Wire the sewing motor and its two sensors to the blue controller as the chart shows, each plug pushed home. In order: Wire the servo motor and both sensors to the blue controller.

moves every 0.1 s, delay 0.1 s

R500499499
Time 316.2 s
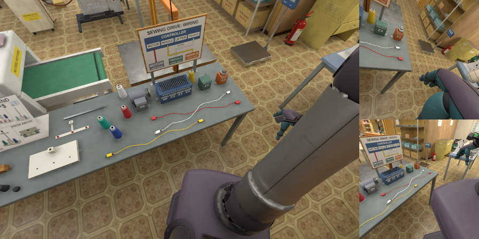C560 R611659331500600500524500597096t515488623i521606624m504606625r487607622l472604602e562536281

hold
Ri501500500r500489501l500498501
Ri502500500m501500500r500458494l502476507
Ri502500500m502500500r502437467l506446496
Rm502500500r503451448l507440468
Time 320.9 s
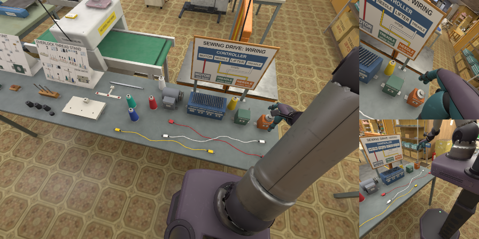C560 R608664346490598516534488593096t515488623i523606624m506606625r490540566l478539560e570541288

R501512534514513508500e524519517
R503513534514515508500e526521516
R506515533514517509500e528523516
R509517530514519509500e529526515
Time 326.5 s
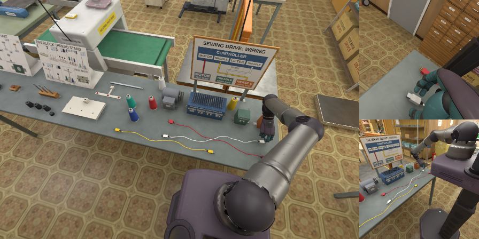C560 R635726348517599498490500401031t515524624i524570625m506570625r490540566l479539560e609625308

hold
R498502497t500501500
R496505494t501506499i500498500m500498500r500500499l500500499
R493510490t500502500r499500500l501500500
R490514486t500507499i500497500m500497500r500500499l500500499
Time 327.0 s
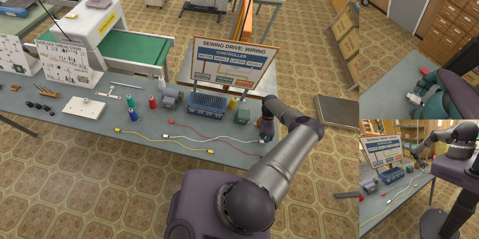C560 R634728347517599498490500401026t515527624i524568625m506569625r490540566l479539559e610626307

R490519486t500498500i500501500m500501500r500500501l500500501
R491522488i500500501m500500501
R494520492t500497501i500501500
R497515496t500503501i500495500m500495500
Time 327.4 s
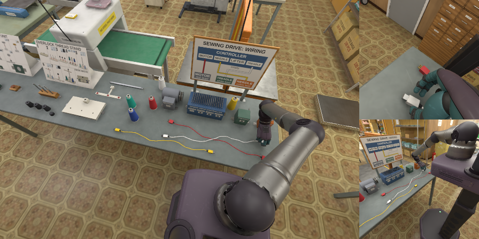C560 R631734344517599498490500401027t515526624i524568626m506568626r490540566l479539560e610627306

R499509498i500494500m500494500
Rt500505500m500494500
Rt500505500i500494500m500495500
Rt500505500i500494500m500495500
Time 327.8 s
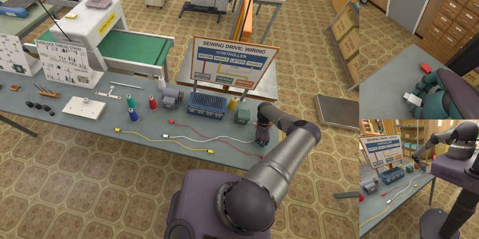C560 R631737343517599498489500401017t515530625i524563626m506562626r490540567l479539560e610630306

Rt500500499m500499500
Rt501511497i499495498m500495498r500500498l500500499
Rt502521493i498491496m500491496r500500497l501500497
R499499500t503529489i498488495m499488494r500500497
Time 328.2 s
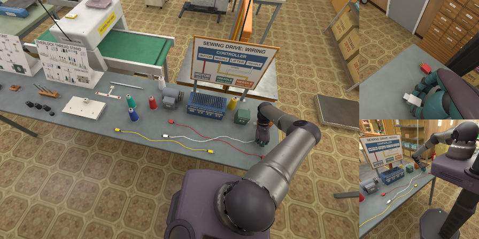C560 R631737343517599498490500401014t515531625i524560626m506560625r490540566l478539559e610630306

R499492499i498487495r500500497l501500497
R498484499501499500500i497486495m499487494r500500497
R493474500501492500500r500500497l500500498
R486470502500484500500r500500497l500500498
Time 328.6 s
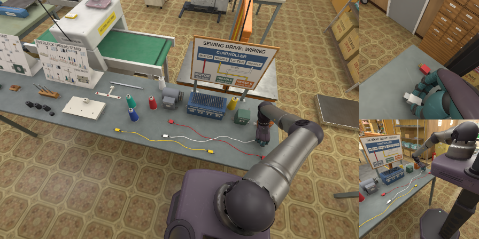C560 R631734343517599499490500400012t515533624i524560626m506560625r490540562l479539556e610629306

R478474504500475500500
R473482505500469500500r500501497l500501498
R470489505500465500500
R470493505500464500500e494478507
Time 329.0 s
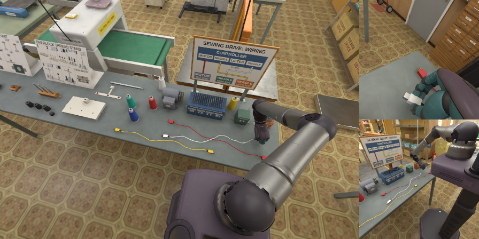C560 R624727345517599504518501402012t515533624i523560626m506560625r490541558l479540553e612618306

R469494505500463500500r500501498l500501498e493479507
R470494506500463500500e492482508
R469493506500463500500
R470493506500464500500r499501499l500501499
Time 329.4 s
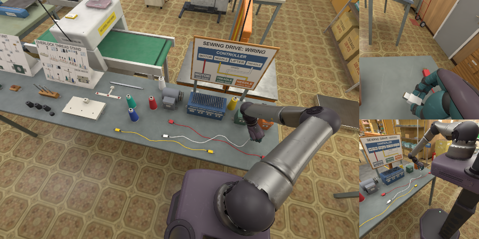C560 R614725347514599510556500417012t515533624i523560626m506560625r490542556l478541551e610610308

R470493505500464500500
R470494506500464500500
R471494505500465500500
R473494505500467500500
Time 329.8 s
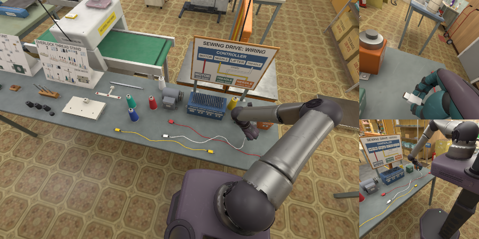C560 R604723350508599515587500451012t515533624i523560626m506560625r490542556l478542551e606602311

R479495504500474500500
R484496503500481500500
R491498501
R495498500500495500500
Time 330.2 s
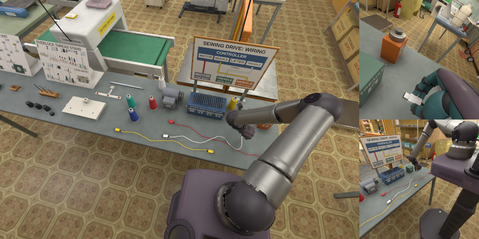C560 R598721351504599516596500473012t515533624i523560626m506560625r490542556l478542551e604599312

hold
hold
hold
hold
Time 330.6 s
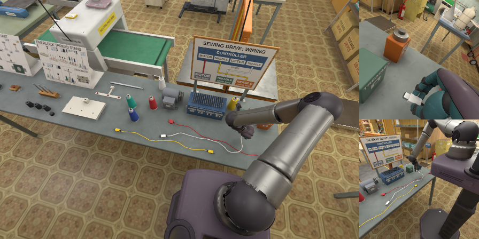C560 R597721351504599516597500476012t515533624i523560626m506560625r490542556l478542551e603598313

hold
hold
hold
R502501506e501504500
R504502514e500507502
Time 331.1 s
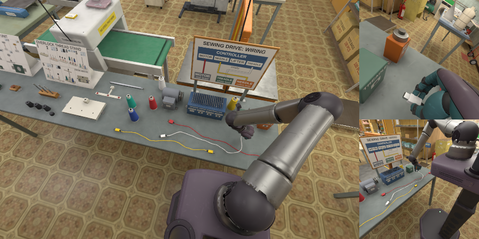C560 R597721351504599516597500476012t515533624i523560626m506560625r490542556l478542551e603598313

R507505523501500499500e498511505
R508507527
R508509528
R506510525501500499500
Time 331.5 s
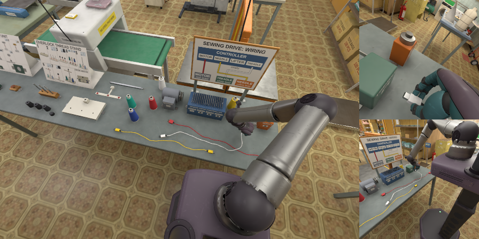C560 R599723359504598517597500476012t515533624i523560626m506560625r490542556l478542551e603602314

R505508520
R503506513
R502502507500500499500
hold
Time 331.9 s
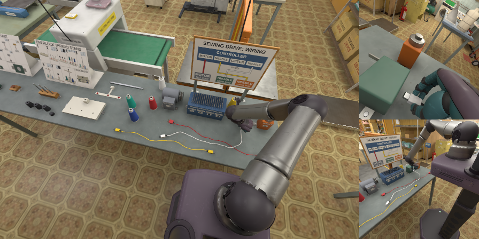C560 R601726366505598517597499476012t515533624i523560626m506560625r490542556l478542551e600606317

hold
hold
R501500502501499500500
R501500505
R502500507
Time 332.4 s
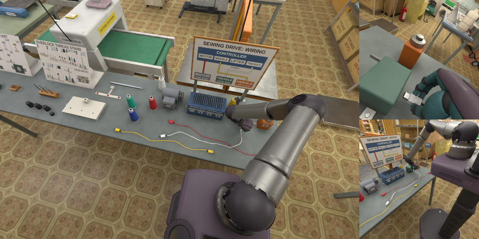C560 R601726366506598517597499476012t515533624i523560626m506560625r490542556l478542551e600606317

R502500507
R502499507
R501499507
R500499507
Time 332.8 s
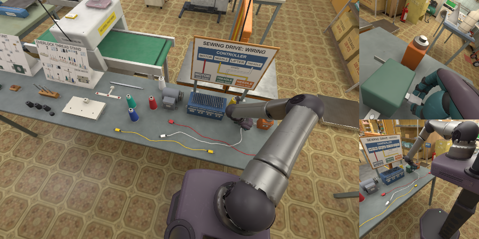C560 R602726369506598518597499477012t515533624i523560626m506560625r490542556l478542551e600607318

R500499508
R500499509
R499499509
R499499511
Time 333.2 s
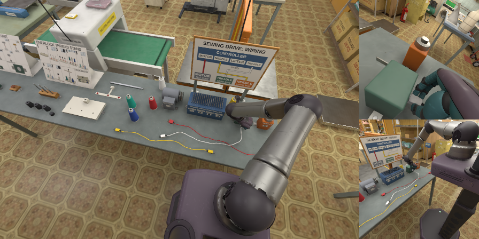C560 R602726370506598517597499476012t514533624i523560626m506560625r490542556l478542551e599608318

R499499512
R499499512
hold
R498499504
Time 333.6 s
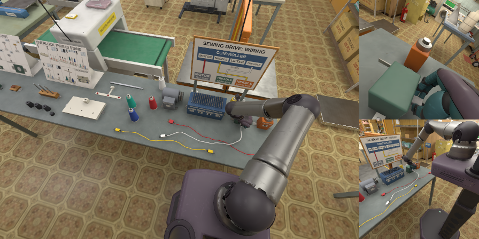C560 R603726373506598517597498476012t513533624i522560626m506560625r490542556l478542551e598609319

R499499500
R499499498
R499499497
hold
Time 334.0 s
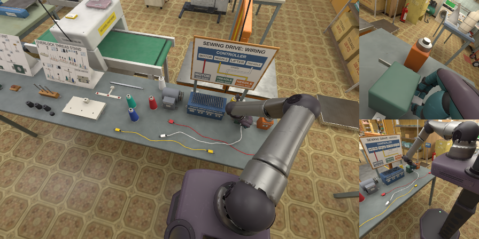C560 R603726372506598517597498476012t514533624i523560626m506560625r490542556l478542551e599608319

R499499498
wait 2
Rt502513496i499492497m499493497
Rt499500500i499500500m500499500
Rt500498500i500502500m500502500
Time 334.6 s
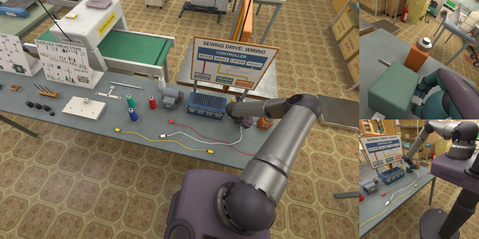C560 R602726371506598518597499476012t515533624i523560626m506560625r490542556l478542551e599608318

Rt500496500i500504500m500504500
Rt500495500i500506500m500505500r500499502l500499501
Rt500496500i501504500m500505500r500498506l501497503
Rt500499500m500502500r500499505l500499504
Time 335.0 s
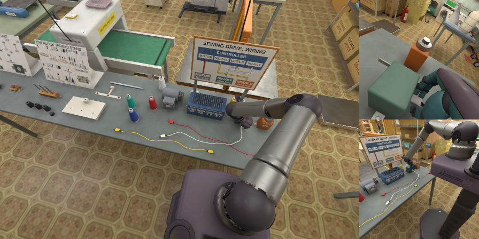C560 R602726371506598518597499477021t515528624i523565626m506565626r490542556l478542551e599608318

Rl501499503
R500496498t501500500r500500502l501499505
R500490496501500501500t500499500i500500499r500500502
R496481491501503501500t500497500i500502499m500502500r500500502l500500504
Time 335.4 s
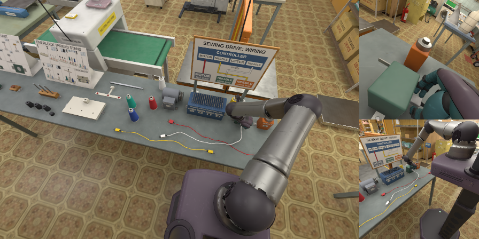C560 R602726371506598518597499477024t515527624i524567626m506567625r490541561l479539556e599607318

R490473484501508501500t500498500r500500502
R480474477500516500500r500500502e500485497
R470485472500525500500r500500502
R462498470499532500500t500498500i500501500m500502500
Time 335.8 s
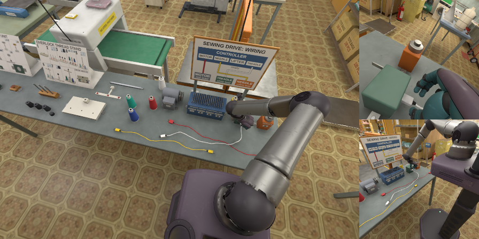C560 R599718366507598518594500466028t515525624i524569625m506569626r490541565l478539560e600601317

R458506469499536501500
R457509469499537501500
R457509468499537501500
R457509468500537500500
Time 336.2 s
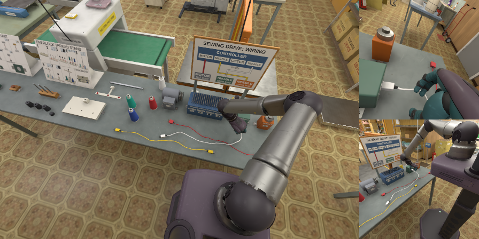C560 R586720356512598514574500433031t515523624i524570625m506570626r490541566l478539560e596607320

R457509469500538500500
R457509469500538500500
R458509468499538501500
R458509469499537501500e504522498
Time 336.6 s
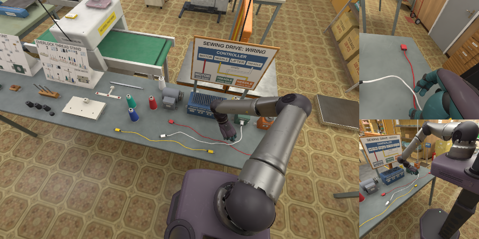C560 R574722347517598509545500410032t515523624i524570625m506570626r490541566l478539560e595612322

R458509469500537501500e508522494
R460508470500535501500
R464507473500533501500
R471506477500527501500
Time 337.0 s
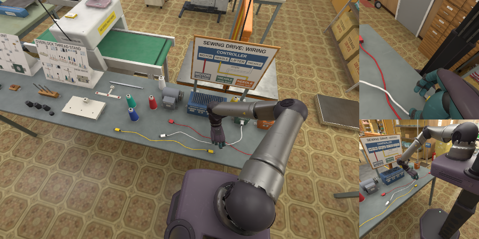C560 R558725336519598500500500400032t515523624i524570625m506570626r490541566l478539560e597620320

R478504483500520501500
R486502489500513501500
hold
hold
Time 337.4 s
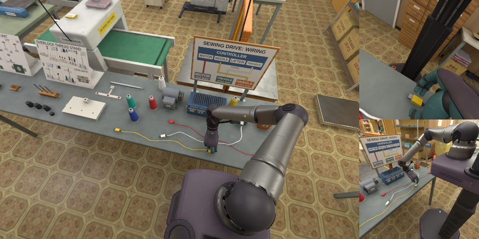C560 R551727331518598496477500403032t515523624i524570625m506570626r490541566l478539560e599622318

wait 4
R501500499
hold
hold
R499502497t500503499m500498499
R497505495t501510498i499497499m500495498r500500499l501500498
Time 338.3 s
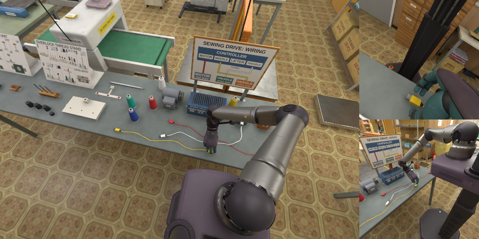C560 R551727331517598496476500403032t515523624i524570625m506570626r490541566l478539560e599622318

R493510492t500504500i500499500m500498500r500499500l501500500
R491514491t501509498i500496499m500496499r500500499l500500498
R490519491t500496501i500500501m500501501r500500501l500500501
R492521492i500500501
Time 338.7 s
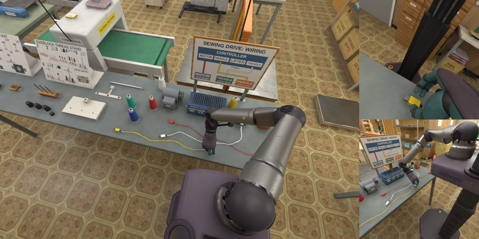C560 R549730328517598496476500403019t516532623i524567624m506566624r490540565l479539558e598624319

R495519495
R498514497t500503500i500495500m500496500
R500508499t500504500
Rt500504500i500494500m500495500
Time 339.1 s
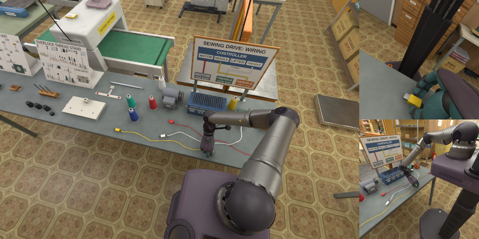C560 R547737327517598495476500403020t515530624i523564625m506564625r490540566l479539560e596629320

Rt500503500i500495500m500495500
Rt500503500i500495500
Rt500499500i500499499m500495500
Rt500505499i500497499m500498499
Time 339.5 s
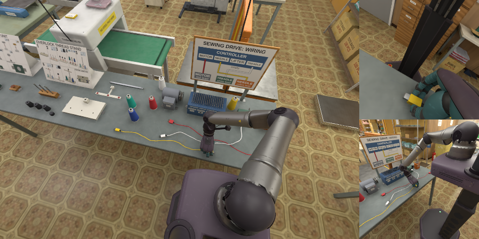C560 R547737327517598495476499403015t515530625i524560626m506561625r490540566l479539560e596629320

Rt501516495i499492497m500495497r500500497l500500498
Rt502526490i498488496m499491495l501500497
R500500499t503526490i497487495m499489495r500500497
R500498499i497486495r500500497l501501497
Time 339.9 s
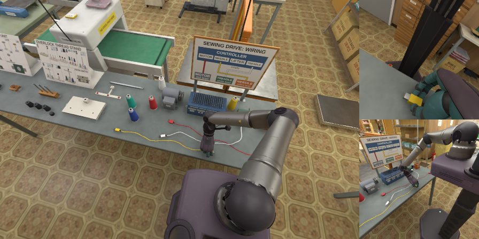C560 R547737327517598495476500403012t515533624i524560625m506561624r490540563l479539557e596629320

R500492499
R502485499500499500500r500500497l500500498
R513476501500493500500r500501497l500500498
R527471503500486500500
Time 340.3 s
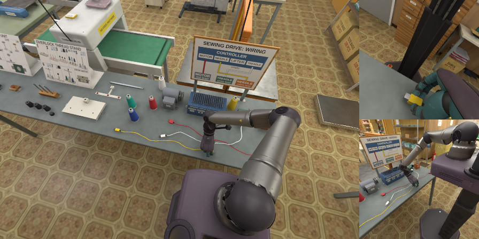C560 R548734327517598496477500403012t515533624i523560625m506560624r490540560l479540555e597628320

R545475507500477500500r500501497l500501498
R557483508500471500500
R565490509500466500500e513478490
R567493509500465499500r500501499l500501499
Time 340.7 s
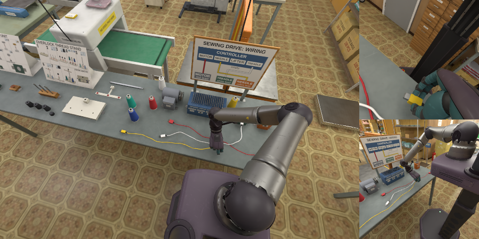C560 R564727330517599501507500400012t515533624i523560625m506560624r490541557l478541552e601617317

R569494509500464499500
R568494510500464499500
R568494510500464499500
R568494510500465499500
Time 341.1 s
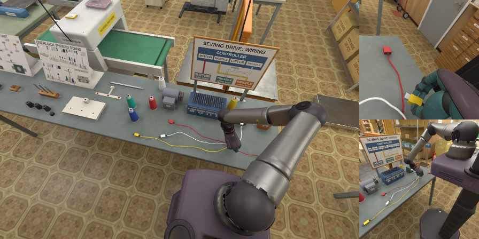C560 R584726333516599507541500409012t515533624i523560625m506560624r490542556l478542551e604612314

R569494510500465499500
R569494510500465499500
R569494509500464500500e517478474
R568494509500464500500e518478471
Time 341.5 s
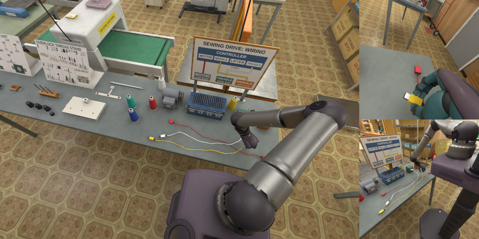C560 R609724337511598513577500436012t515533624i523560625m506560624r490542556l478542551e610602306

R566494509500466500500e517481471
R560494509501469499500e514483474
R548495507501475499500e511488479
R534496505501481499500
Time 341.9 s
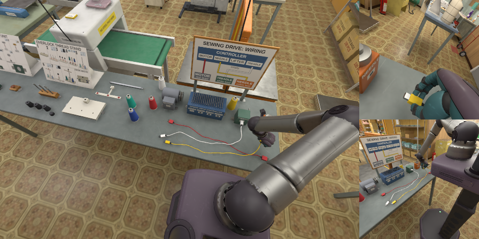C560 R627722340506599516593500464012t515533624i523560625m506560624r490542556l478542551e614597299

R519497502
R509498501
R503499500
hold
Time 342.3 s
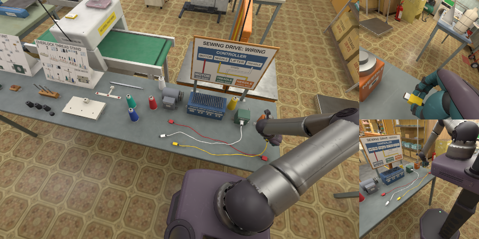C560 R634721341504598517597500476012t515533624i523560625m506560624r490542556l478542551e616594295

R499499499500500500500
R499499499
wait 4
R499499500
R498499500
hold
hold
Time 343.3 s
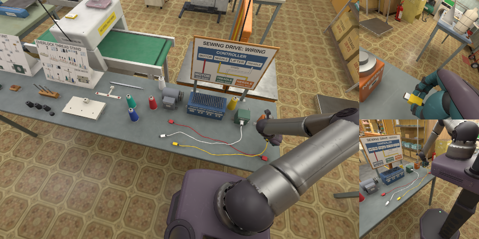C560 R634721341504598517597500476012t515533624i523560625m506560624r490542556l478542551e616594295

hold
hold
R502500507
R504502515
R506505525501500500500
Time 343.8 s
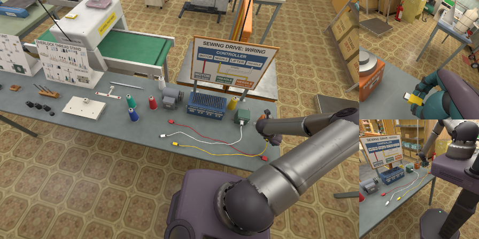C560 R634721343504598517597500476012t515533624i523560625m506560624r490542556l478542551e615595296

R506507529
R506509530501501499500
R506510528501501499500
R505509521
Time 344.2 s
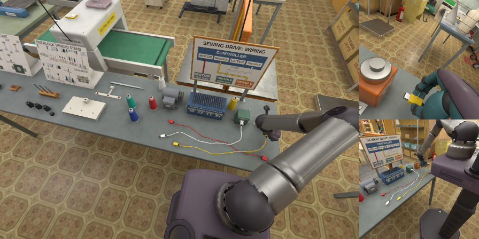C560 R636724352505598518597500475012t515533624i523560625m506560624r490542556l478542551e613600301

R503506515501500499500
hold
hold
hold
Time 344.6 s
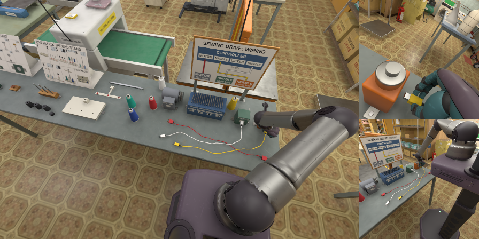C560 R637726357506598518597499475012t515533624i523560625m506560624r490542556l478542551e612603303

R500499500
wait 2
R500499502
R501499504501501500500
R502499507
